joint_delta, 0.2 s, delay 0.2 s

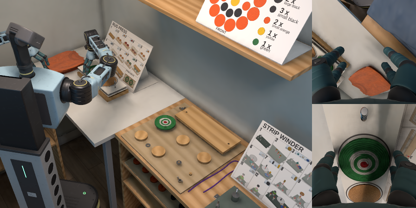R joints 83 14 -76 56 78 -96 80, 593 -99 79, 0 0 -100, 77 -64 0, 112, tips 18 -66 132, 19 66 131, -19 66 131, -19 -66 131. L joints 98 62 -85 116 -73 83 145, 427 169 160, 3 -31 -95, 1 95 -31, 77, tips 19 47 131, 19 -47 131, -19 -47 131, -19 47 131. Torso joints 610. Base. Camera -1113 -809 1257, 77 15 -63, 20 -98 1

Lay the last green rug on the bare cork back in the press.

R506503503504503492502500t500500499i500500500m500500500r500500500 L500500500500500500500499t500501500i500500500m500500500r500500500 B500500500
